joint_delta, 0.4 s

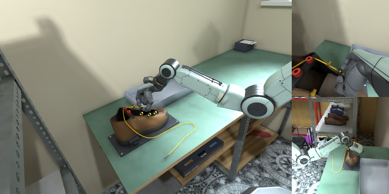R joints -2 29 84 1 -76 41, 776 76 96, 9 42 -91, 87 -48 -13, 10, tips 22 35 129, 23 78 130, 8 52 89, -13 48 80. Torso joints 638. Base. Camera 352 628 622, 48 -68 -55, -85 -50 -13

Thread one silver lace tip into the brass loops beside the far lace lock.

R501499501500499499495t500505500i500496500m500501499r500501499
